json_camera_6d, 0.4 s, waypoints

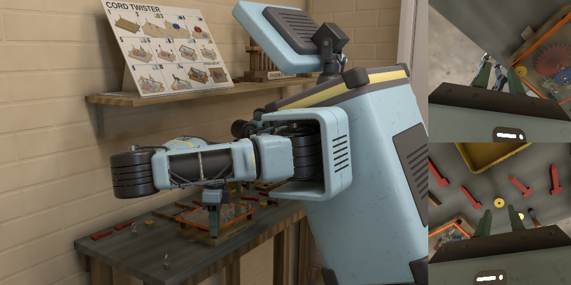R 104 162 1534, 1 98 21, 81 -13 57, 36. L 2 236 1189, 2 98 20, 16 -20 97, 35. Base. Camera 540, -1 -98 -21
{"right": {"position": [0.104, 0.162, 1.534], "rotation": [-0.589, -0.164, 0.792, 0.808, -0.129, 0.574], "gripper": 0.036}, "left": {"position": [0.002, 0.236, 1.189], "rotation": [-0.988, -0.015, 0.156, 0.156, -0.204, 0.967], "gripper": 0.035}, "base": [0.000, 0.000, 0.000]}

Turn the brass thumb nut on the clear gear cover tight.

{"right": {"position": [0.104, 0.162, 1.535], "rotation": [-0.588, -0.163, 0.792, 0.808, -0.130, 0.574], "gripper": 0.036}, "left": {"position": [-0.022, 0.232, 1.210], "rotation": [-0.988, -0.022, 0.152, 0.153, -0.201, 0.968], "gripper": 0.036}, "base": [0.000, 0.000, 0.000]}
